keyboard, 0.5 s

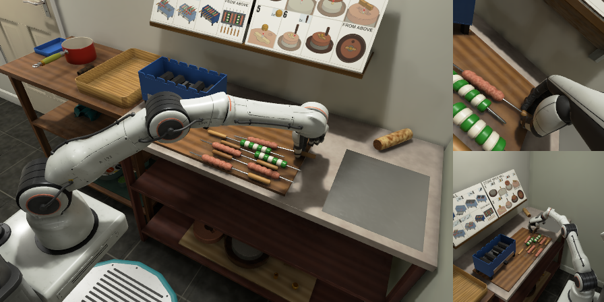R 288 791 899, 2 100 6, 34 -7 94, 11, tips 21 51 176, 34 83 178, 9 83 178, -14 57 90, -30 56 81. Base. Camera 1678, 2 66 75, 100 -3 0

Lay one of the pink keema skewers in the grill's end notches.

> a8 r63 w5 i3 e2 j3 x10 thumb 0 2 -1 index 0 -1 0 middle 0 -2 0 ring 0 1 -5 little 0 2 -5
